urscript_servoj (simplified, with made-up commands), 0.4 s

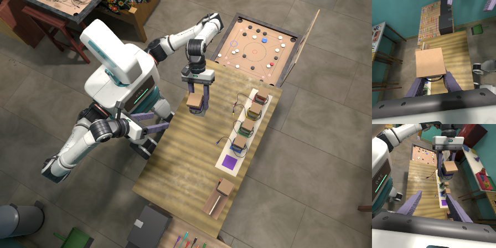R joints 138 50 -85 102 -42 76 -29, 363 -67 460, 22 67 -70, 95 0 30, 80. L joints 122 47 -73 104 -67 88 -5, 435 110 395, 39 -43 -82, -90 -35 -25, 51. Torso joints 333. Base. Camera 719 -214 1416, -26 20 -95, 77 64 -7
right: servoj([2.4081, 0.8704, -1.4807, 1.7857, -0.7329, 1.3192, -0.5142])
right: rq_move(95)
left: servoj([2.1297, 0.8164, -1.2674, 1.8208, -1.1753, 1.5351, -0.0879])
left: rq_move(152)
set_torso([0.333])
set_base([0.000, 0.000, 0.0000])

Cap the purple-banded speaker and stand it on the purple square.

right: servoj([2.4054, 0.8905, -1.4808, 1.7874, -0.7300, 1.3386, -0.5275])
left: servoj([2.1892, 0.7222, -1.3521, 1.7658, -1.2895, 1.5274, 0.2330])
left: rq_move(172)
